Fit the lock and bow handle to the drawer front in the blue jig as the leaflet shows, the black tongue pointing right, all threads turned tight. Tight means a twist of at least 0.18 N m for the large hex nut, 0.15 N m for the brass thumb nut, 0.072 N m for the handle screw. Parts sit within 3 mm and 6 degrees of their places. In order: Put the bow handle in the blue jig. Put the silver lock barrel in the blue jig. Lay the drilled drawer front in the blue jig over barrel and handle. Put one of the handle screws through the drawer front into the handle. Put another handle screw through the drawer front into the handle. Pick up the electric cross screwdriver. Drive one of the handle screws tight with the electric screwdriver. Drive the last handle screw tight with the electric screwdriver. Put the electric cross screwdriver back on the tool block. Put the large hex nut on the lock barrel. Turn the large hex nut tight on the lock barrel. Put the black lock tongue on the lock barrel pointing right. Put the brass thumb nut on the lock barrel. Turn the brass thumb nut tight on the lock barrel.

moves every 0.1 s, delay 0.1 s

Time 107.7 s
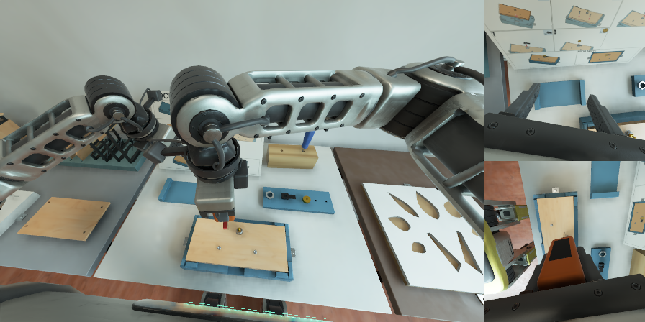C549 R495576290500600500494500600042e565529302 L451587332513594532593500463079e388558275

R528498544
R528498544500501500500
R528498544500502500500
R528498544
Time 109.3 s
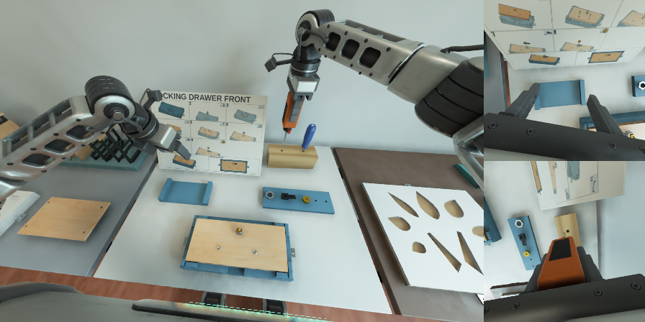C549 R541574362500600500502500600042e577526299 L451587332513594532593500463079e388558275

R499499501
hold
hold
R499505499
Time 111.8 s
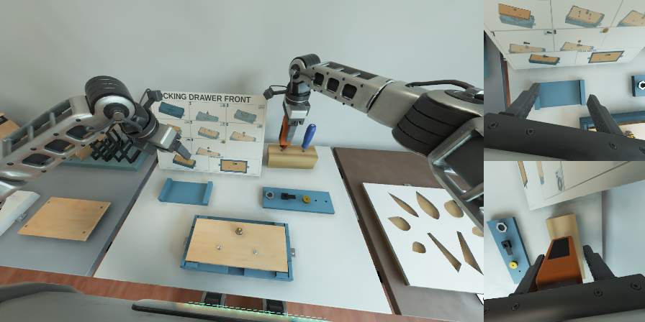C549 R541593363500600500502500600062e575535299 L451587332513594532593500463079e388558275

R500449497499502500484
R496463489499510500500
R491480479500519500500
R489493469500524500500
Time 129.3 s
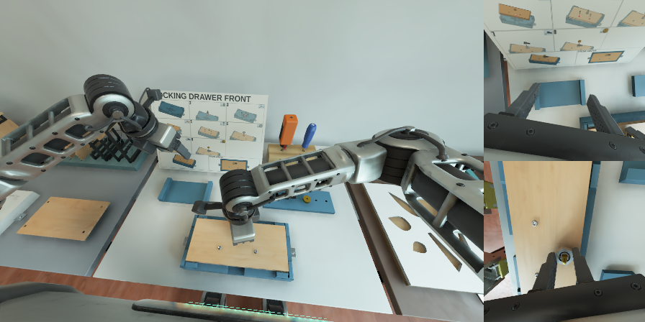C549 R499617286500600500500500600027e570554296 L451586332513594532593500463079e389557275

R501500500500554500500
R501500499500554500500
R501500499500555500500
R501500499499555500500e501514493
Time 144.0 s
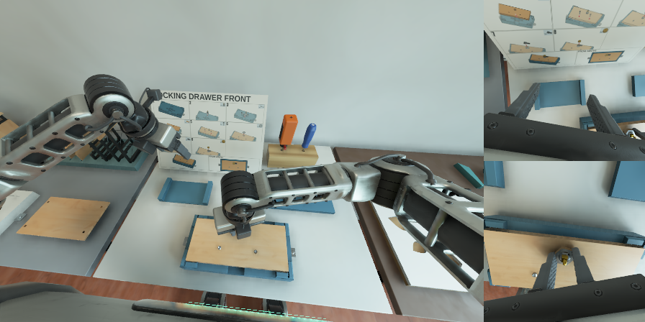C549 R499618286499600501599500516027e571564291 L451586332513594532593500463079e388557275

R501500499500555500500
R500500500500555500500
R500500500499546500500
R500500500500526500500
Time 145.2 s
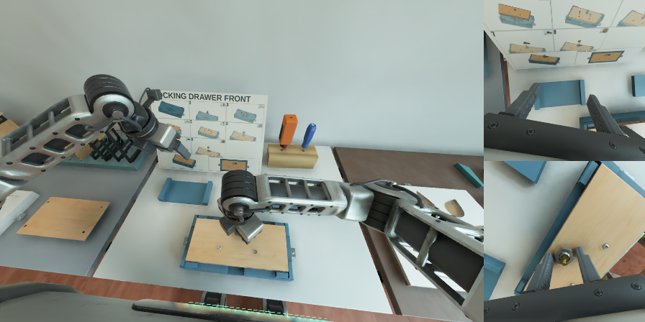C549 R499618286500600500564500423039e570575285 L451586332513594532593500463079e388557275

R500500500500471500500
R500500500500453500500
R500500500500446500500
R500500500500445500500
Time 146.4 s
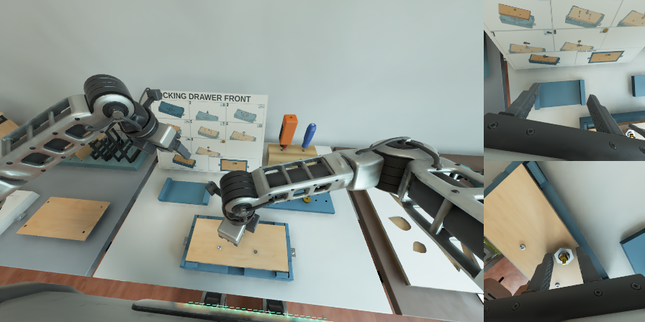C549 R499618286500600500535500594039e570556296 L451586332513594532593500463079e388557275

R500500500500446500500
R500500500500446500500
R500500500500445500500
R500500500500445500500
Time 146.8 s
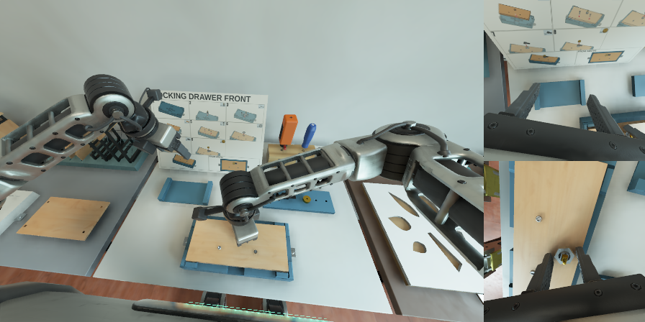C549 R499618286500600501457499590039e569549298 L451586332513594532593500463079e388557275

R500499500500445500500
R500500500500445500500
R500500500500445499500
R500500500500446499500
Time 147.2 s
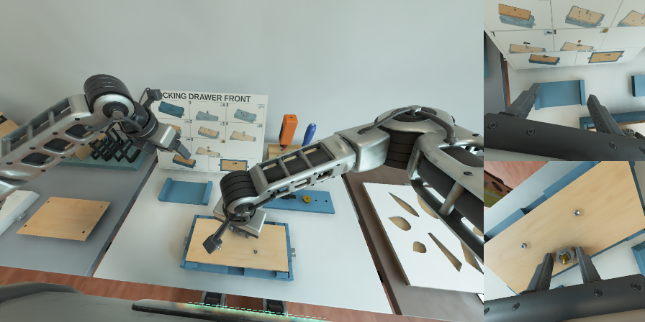C549 R499618286499600500405499531039e568543300 L451586332513594532593500463079e388557275

R500500500500446500500
R500500500500445500500
R500500500500445500500
R500500500500445500500
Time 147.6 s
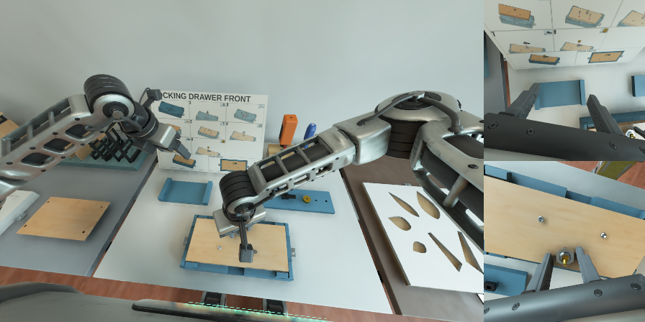C549 R499618286500600500412500453039e565538301 L451586332513594532593500463079e388557275

R500500500500445499500
R500499500500454499500
R500500500500474500500
hold
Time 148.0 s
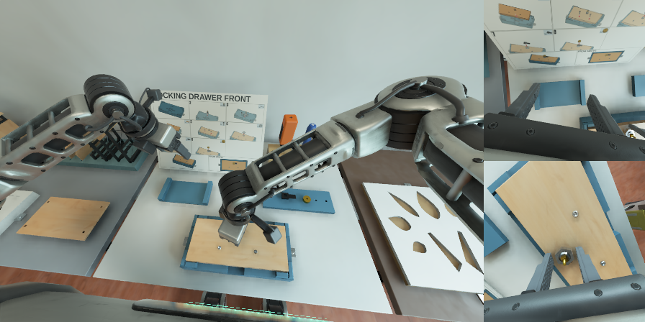C549 R499618286500600500463500407039e563533302 L451586332513594532593500463079e388557275

hold
R500500500500501500461
hold
R500500500500500500500
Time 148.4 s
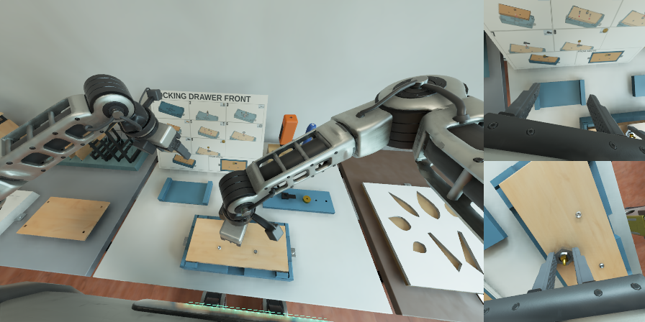C549 R499618286500600500466500406027e563533302 L451586332513594532593500463079e388557275

hold
R500500500500508500500
R500500500500528500500
R500500500500545500500
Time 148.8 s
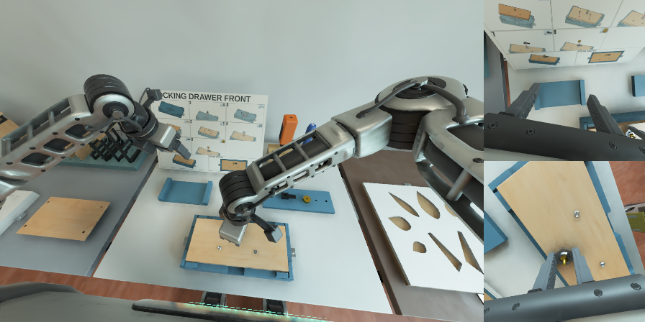C549 R499618286500600500450500414027e564534302 L451586332513594532593500463079e388557275

R500500500500551500500e504508499
R500500500500552500500
R500500500500553500500
R500500501500553500500
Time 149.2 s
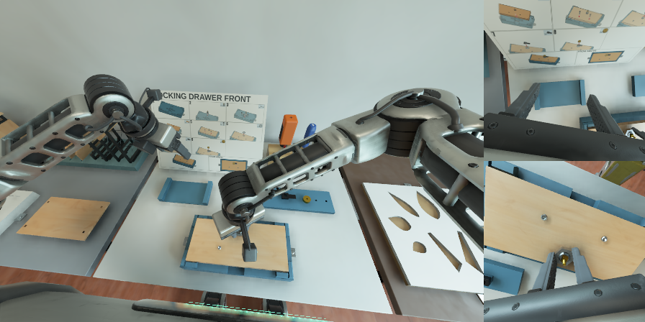C549 R499618286500600500407500463027e565537301 L451586332513594532593500463079e388557275

R501500501500553500500
R501500501500553500500
R501500500500553500500
R501500500500553500500
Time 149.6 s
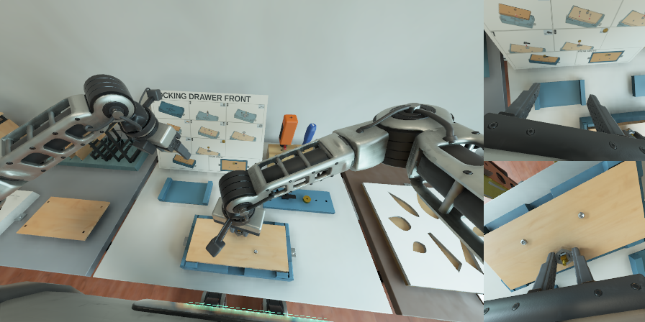C549 R499618286500600500408500539027e567542300 L451586332513594532593500463079e389558275

R501500500500553500500
R501500500500553500500
R501500500500552500500
R501500500500552500500
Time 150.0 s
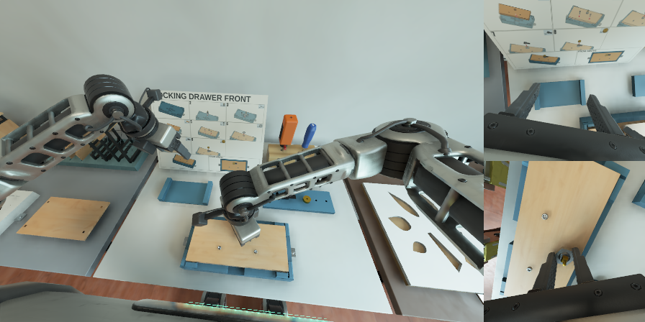C549 R499618286499600500461500592027e569548299 L451586332513594532593500463079e388558275

R501500500500553499500
R501500500500553500500
R502500500500553500500
R502500500500549500500
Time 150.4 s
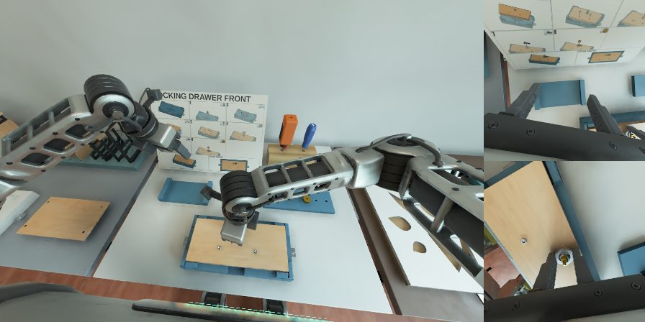C549 R499618286499600500537500593027e570555296 L451586332513594532593500463079e388557275

R501500499500540500500e501509496
R501500499500532500500
R501500499500529500500
R501500499500529500500
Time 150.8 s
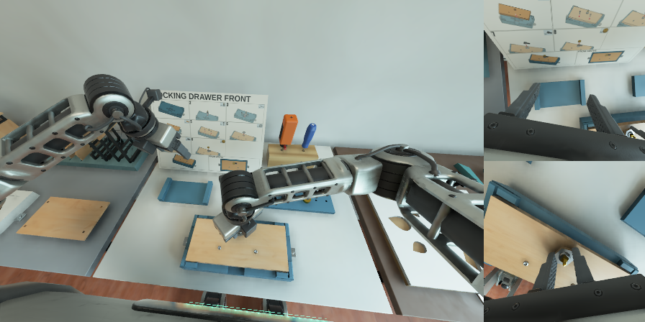C549 R499618286500600500581500559027e571559294 L451586332513594532593500463079e388557275

R501500499500529500500
R501500499500529500500
R501500499499529500500
R501500499499526500500
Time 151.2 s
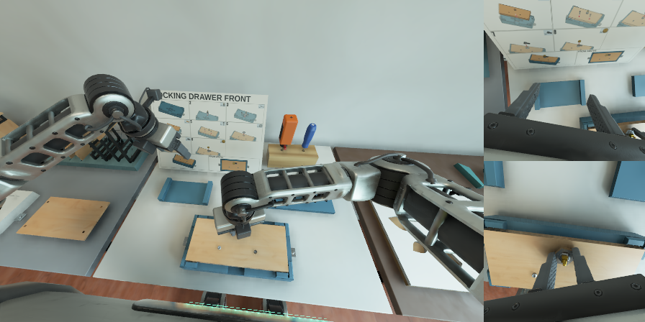C549 R499618286499600500599501517027e571564292 L451586332513594532593500463079e388557275

R501500499500516499500
hold
hold
R501500500500502500513
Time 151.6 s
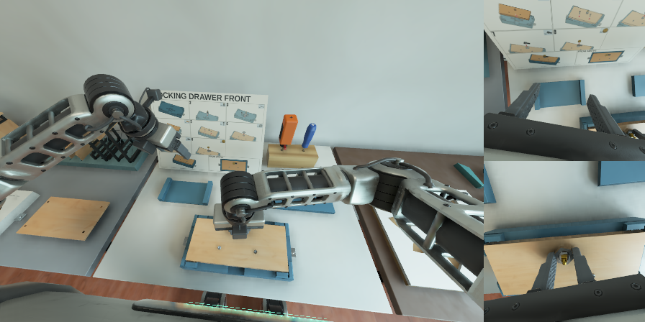C549 R499618286500600500600500505028e571565291 L451586332513594532593500463079e389557275

hold
hold
hold
hold
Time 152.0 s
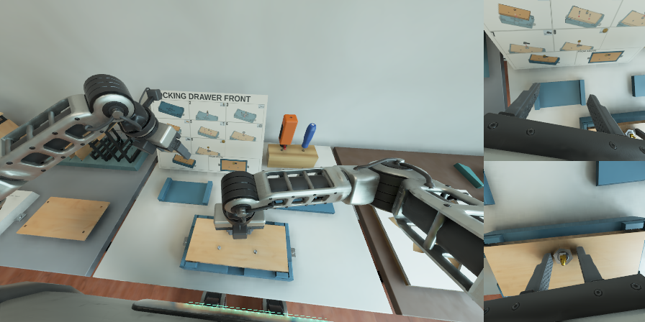C549 R499618286500600501600500503041e571565291 L451586332513594532593500463079e388557275

hold
R499479500
R500461502500498501500
R509467508501487503500
R520485514501475505500
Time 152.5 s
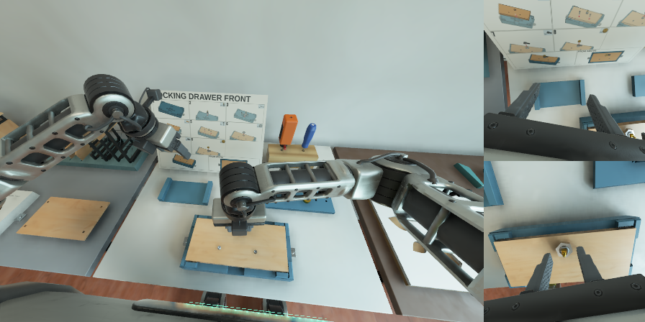C549 R499610286499600501600501504041e571562293 L451586332513594532593500463079e388557275

R527496519503469506500
R531499522504469507500
R536500526505469507500
R540501529505468507500
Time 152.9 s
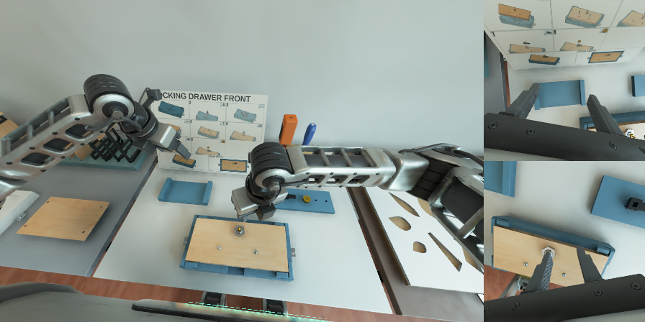C549 R509606294490599502590508543041e587555290 L451586332513594532593500463079e388557275

R539502528505468506500
R537504526506468506500
R538509527508468507500
R540514528509468507500
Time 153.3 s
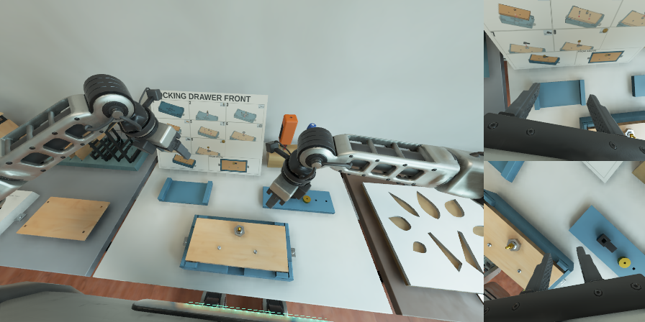C549 R526607306479598503560511579041e605550280 L451586332513594532593500463079e388557275

R537519526510468506500
R531520523510469506500
R519513514507480504500
R507504505
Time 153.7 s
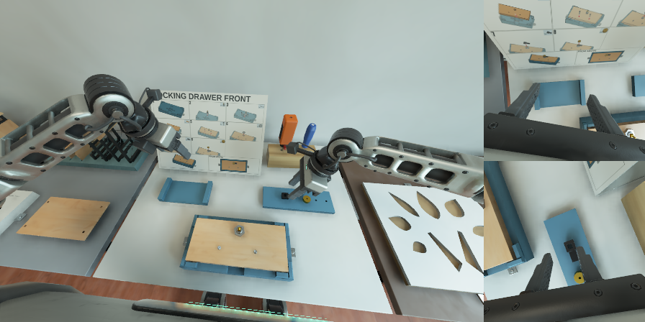C549 R541614317468595503518503598041e614549270 L451586332513594532593500463079e388557275

hold
hold
hold
R495511500500499500491
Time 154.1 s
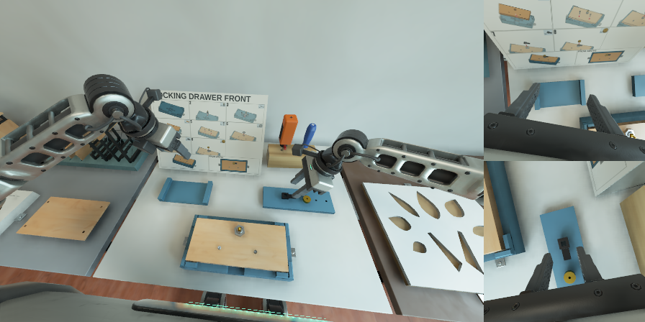C549 R543615318466594504511500599041e615549269 L451586332513594532593500463079e388557275

R491521501500498500500
R490524501500498500500
R492519501500498500500
R495513500e494504505
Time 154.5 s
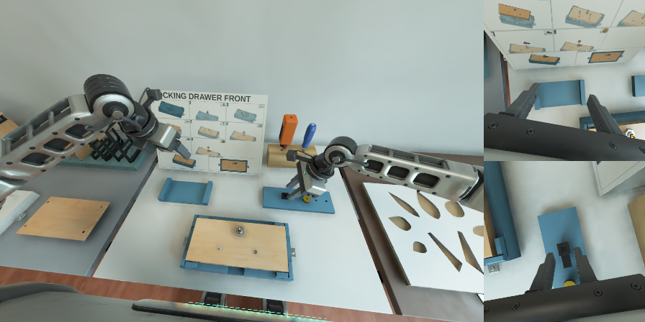C549 R540623318466594503509500600032e611554271 L451586332513594532593500463079e388557275

R497508500e497501503
hold
hold
hold
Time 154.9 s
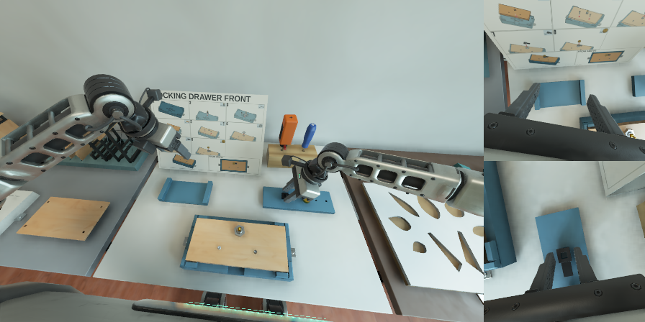C549 R539626318466594503508500600032e610554272 L451586332513594532593500463079e388557275

R500500500500500500468
hold
hold
R500500500
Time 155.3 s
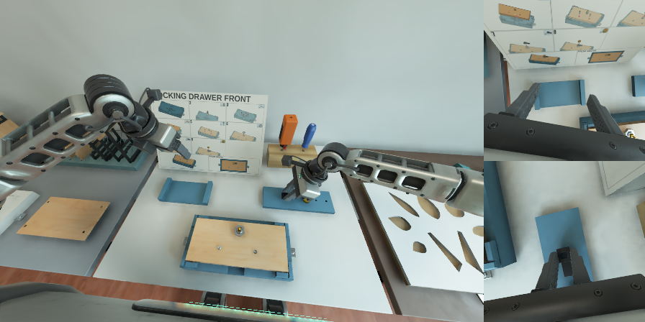C549 R539626318466594503508500600021e610554272 L451586332513594532593500463079e388557275

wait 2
R500485500
R499471499
R494468494
R487474487
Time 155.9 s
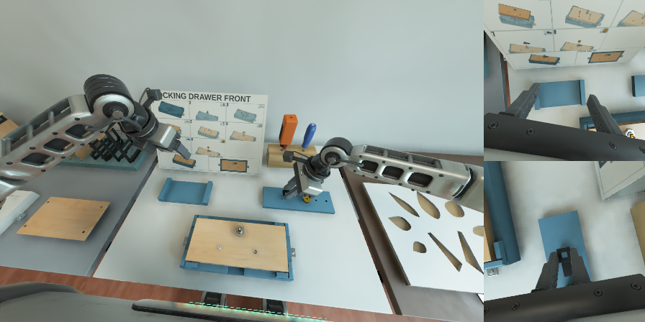C549 R539620318466594503508500600021e612552272 L451586332513594532593500463079e388557275

R477483478
R469490470500501500500
R465494465
R464494465
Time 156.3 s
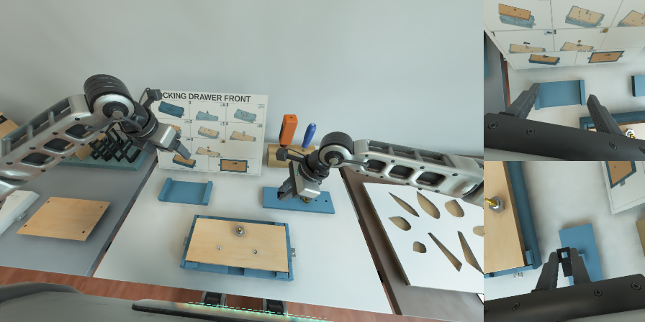C549 R530612309466594503509500600021e611551274 L451586332513594532593500463079e388557275

R465495465
R465495465e479508516
R465494465
R467494468
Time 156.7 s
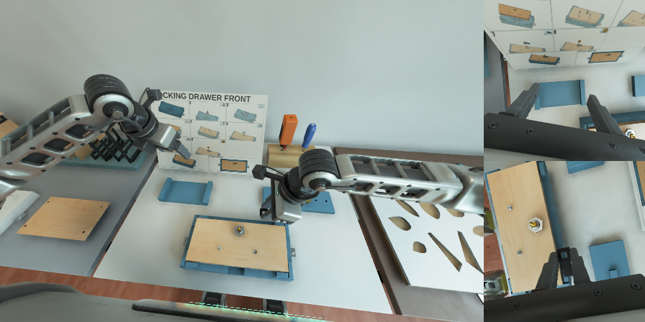C549 R515610294466594503509500600021e604554279 L451586332513594532593500463079e388557275

R479497480
R493499493
hold
hold
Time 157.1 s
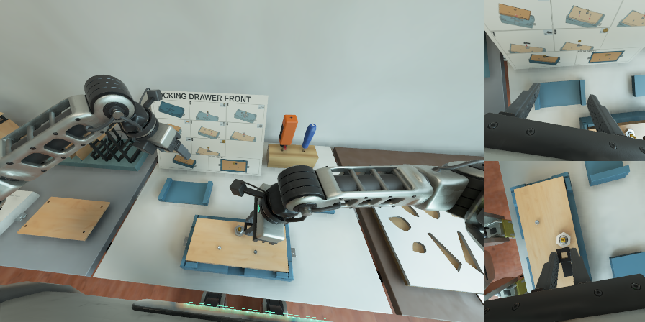C549 R505608285466594503509500600021e596558284 L451586332513594532593500463079e389558275

hold
hold
R500500501
hold
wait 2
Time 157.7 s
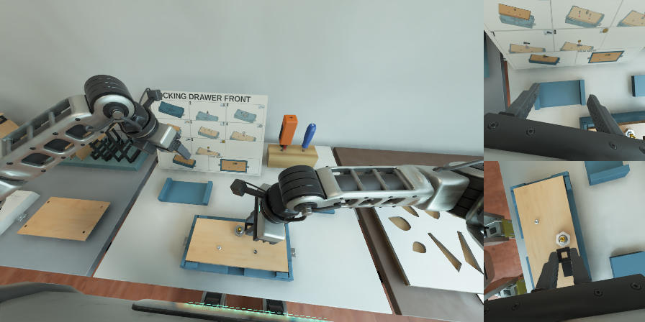C549 R506608286466594503509500600021e596558284 L451586332513594532593500463079e388558275

R491502501
R483504502500499500500
R483506501
R489506500
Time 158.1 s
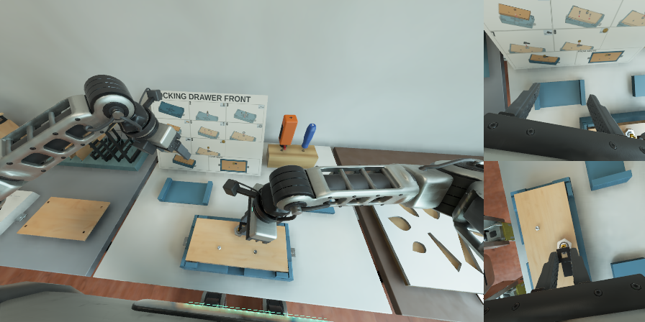C549 R501609286466594503508500600021e593559285 L451586332513594532593500463079e388558275

R495507500
R498507500
R500506500
R500505500
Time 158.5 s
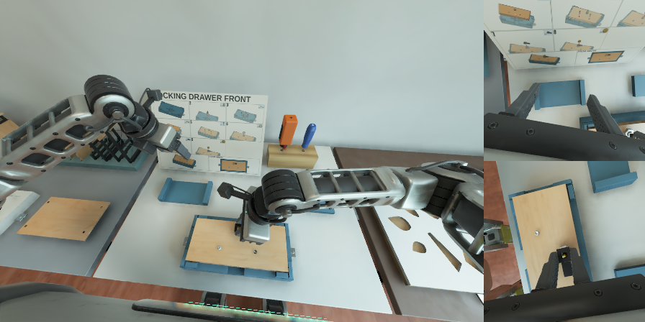C549 R499612286466594503508500600021e590561286 L451586332513594532593500463079e388558275

R500505500
R500505500
R500505500
R500504500
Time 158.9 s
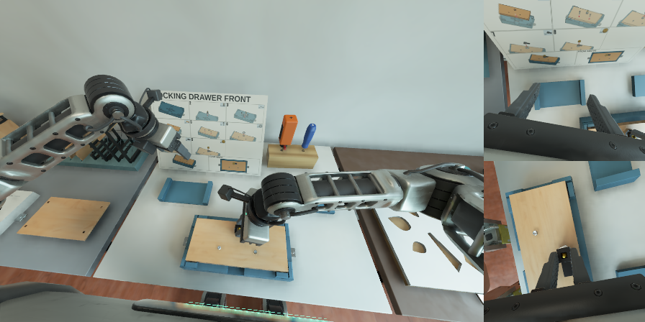C549 R499614286466594503508500600021e590562285 L451586332513594532593500463079e388558275

R500503500
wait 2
R500500500
R500498500
hold
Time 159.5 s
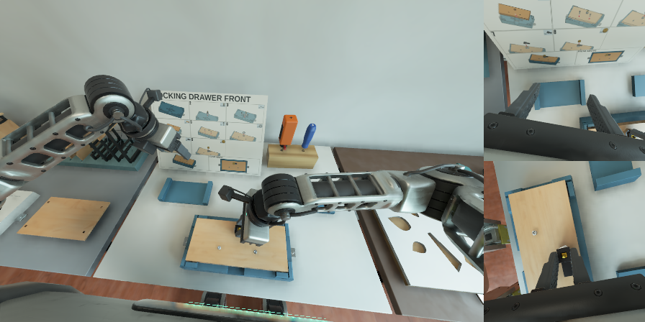C549 R499615286466594503508500600021e590562285 L451586332513594532593500463079e388558275

hold
hold
R500499500
R501498500501499500500
R501497500
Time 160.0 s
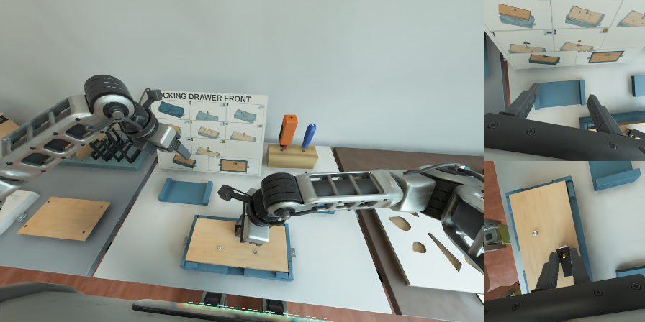C549 R499614286466594503508500600021e590562285 L451586332513594532593500463079e388558275

R501498500
R501500500
R501503500
R501505500
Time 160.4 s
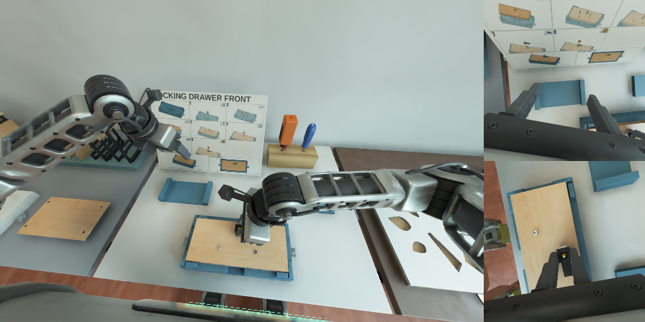C549 R499614286466594503507499600021e590562285 L451586332513594532593500463079e388558275

R501505500
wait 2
R501500500
R501498500
hold
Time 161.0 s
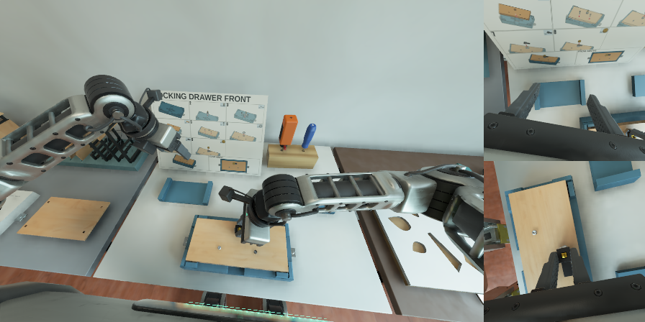C549 R499615286466594503507499600021e590562285 L451586332513594532593500463079e388558275

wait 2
R500500499
R500501499
hold
R501501500499499500515
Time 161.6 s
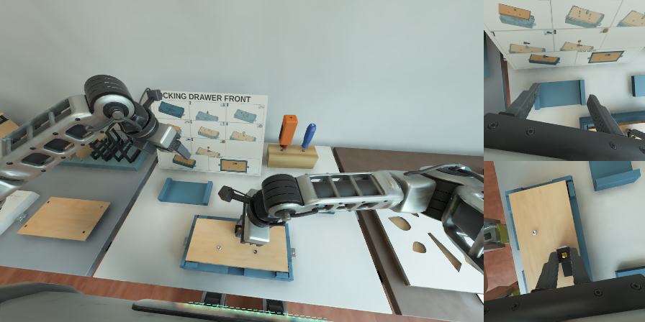C549 R499615286466594503507499600021e590562285 L451586332513594532593500463079e388558275

hold
R500500500500500500500
hold
hold
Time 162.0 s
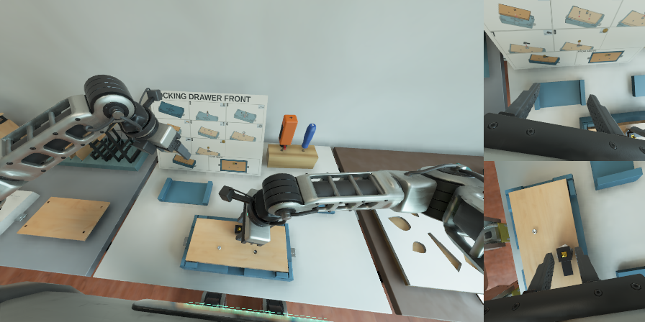C549 R499615286466594503507500600036e590562285 L451586332513594532593500463079e388558275

hold
R508483501
R517469503499503499500
R528478510496513497500
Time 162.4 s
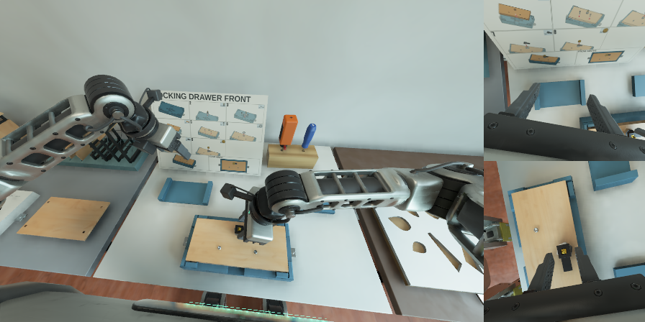C549 R502610286466594503507500600036e591561285 L451586332513594532593500463079e388558275

R536497517493523495510
R541507522491528493500e524492486
R542510522491529493500e522492486
R541511523492529493500e520494486
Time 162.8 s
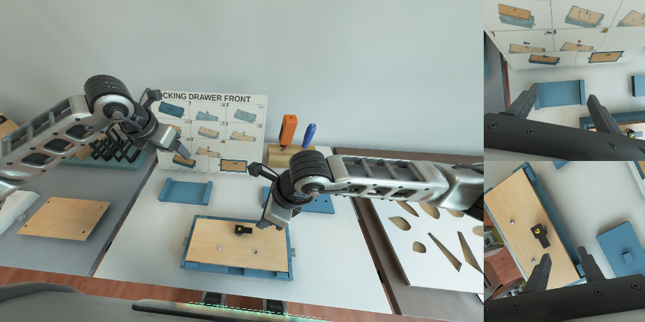C549 R517608294474597503540508591046e601556281 L451586332513594532593500463079e388558275

R541512523493529493500e516496487
R542511523494529492500
R542511523495530492500
R542511523496530493500
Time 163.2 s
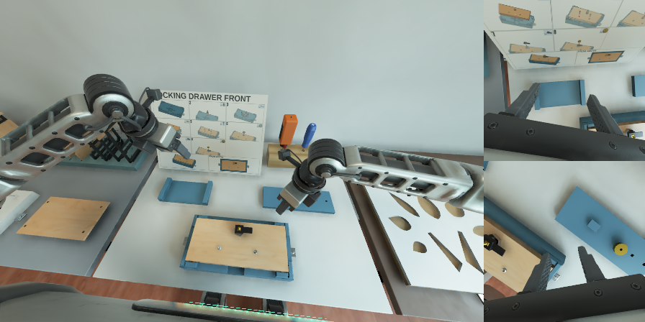C549 R537614305487599501579509560046e609553274 L451586332513594532593500463079e388557275

R542511523497530493500
R541510523498529492500
R538510521498527492500
R524506513499518495500
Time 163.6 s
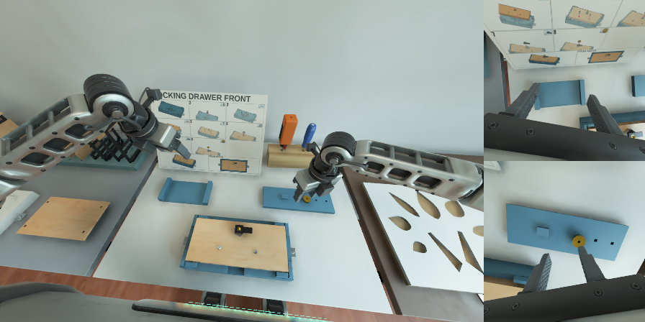C549 R552618313497600501597503526046e612552272 L451586332513594532593500463079e388557275

R509502504
hold
hold
R500500500
